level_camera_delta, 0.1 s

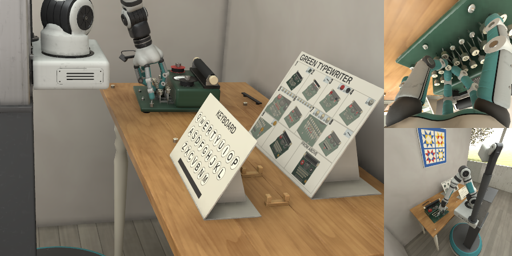R -84 514 1893, 34 94 6, 92 -34 18, 12, tips 0 -14 146, 97 -32 140, 9 12 146, -8 11 145, -97 -32 141. Base. Camera 580, 2 33 94, 100 -7 0

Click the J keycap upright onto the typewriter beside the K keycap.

R500501500500499500512t500494501i500500500m503505500r496506501l499500500 B500500500
